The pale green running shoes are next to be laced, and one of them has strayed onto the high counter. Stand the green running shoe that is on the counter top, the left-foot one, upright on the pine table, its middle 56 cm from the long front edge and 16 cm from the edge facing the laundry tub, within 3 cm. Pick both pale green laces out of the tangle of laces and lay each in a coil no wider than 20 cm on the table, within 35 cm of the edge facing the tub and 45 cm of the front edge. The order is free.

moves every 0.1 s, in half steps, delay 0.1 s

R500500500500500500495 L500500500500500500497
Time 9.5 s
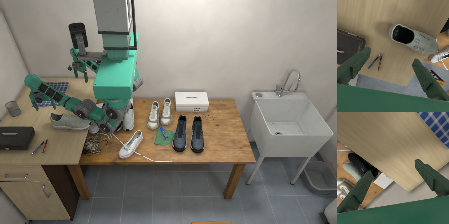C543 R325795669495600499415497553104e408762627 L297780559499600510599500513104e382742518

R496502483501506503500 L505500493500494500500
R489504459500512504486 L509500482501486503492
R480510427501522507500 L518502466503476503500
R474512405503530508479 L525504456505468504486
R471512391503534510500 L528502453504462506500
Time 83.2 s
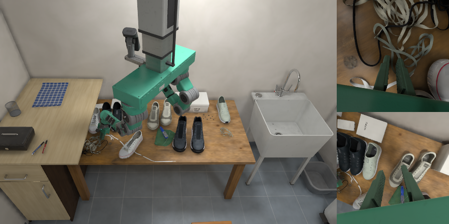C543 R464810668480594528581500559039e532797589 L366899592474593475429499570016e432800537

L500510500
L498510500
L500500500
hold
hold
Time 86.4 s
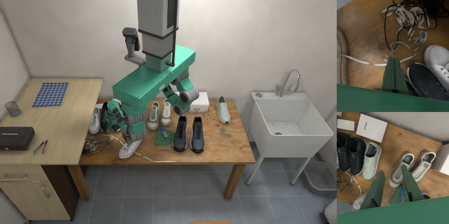C543 R464810668480594528581500559039e532797590 L384870592474593475429499571000e445805525

hold
hold
hold
hold
hold
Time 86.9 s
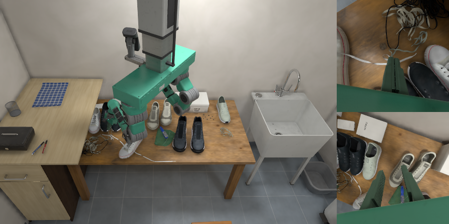C543 R464810668480594528581500559039e532797589 L384869592474593475429500570000e445805525

hold
hold
hold
hold
hold
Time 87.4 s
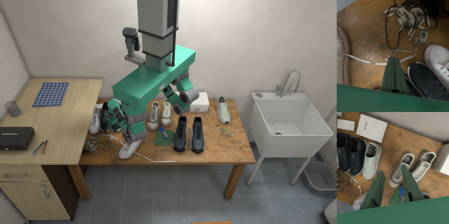C543 R464810668480594528581500559039e532797589 L384869592474593475429500570000e445805525

hold
hold
hold
hold
hold
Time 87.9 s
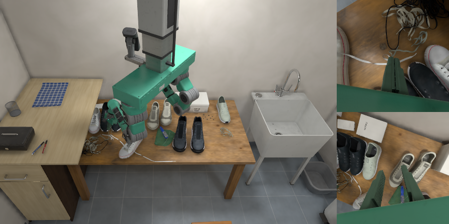C543 R464810668480594528581500559039e532797589 L384869592474593475429500570000e445805525

hold
hold
hold
hold
hold
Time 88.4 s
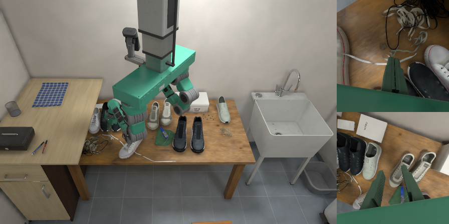C543 R464810668480594528581500559039e532797589 L384869592474593475429500570000e445805525

hold
L498480502500510500500
L497458505500520500500
L495434507500530500500
L495424507500536498500
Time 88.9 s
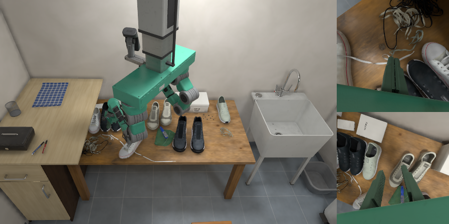C543 R464810668480594528581500559039e532797589 L384864592472593477435500576000e446804524

L493416508500538498500
L494414509500540498500
L494414509498540500500
L494416509498540500500
L496416509500540500500
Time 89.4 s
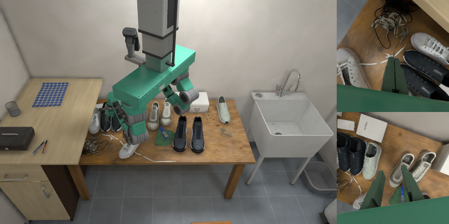C543 R464810668480594528581500559039e532797590 L382843595467593487465500594000e447802521

L496416509500540498500
L496414511500540500500
L496414511500538502500
L496416511500540502500
L498416511500540502500
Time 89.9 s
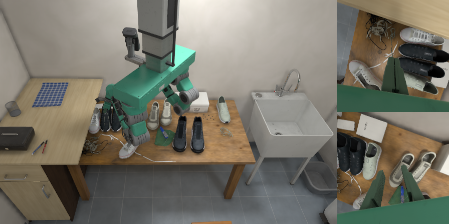C543 R464810668480594528581500559039e532797589 L381822597464593500498500600000e447799521

L499416513500540502500
L499414513501540504500
L499418513501538504500
L501418512503538505500
L501418514506538507500
